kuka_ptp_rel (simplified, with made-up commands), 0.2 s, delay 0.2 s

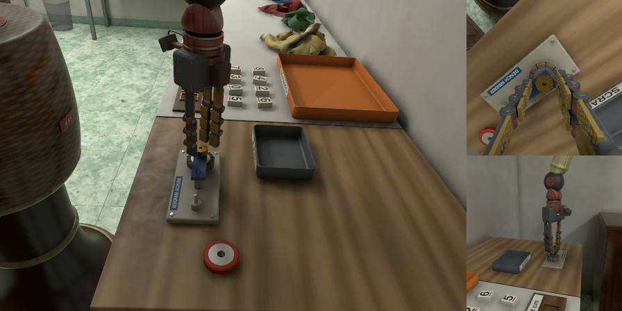R joints 8 20 37 103 -1 21 26, 494 -62 841, -1 0 -100, 54 84 -1, 39. Torso joints 263. Camera 561 -575 1204, 0 79 -61, 100 5 6

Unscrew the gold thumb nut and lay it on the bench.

PTP_REL {A1 -0.01, A2 0.02, A3 0.02, A4 0.00, A5 0.00, A6 -0.05, A7 0.01}
GRIP(39.3)
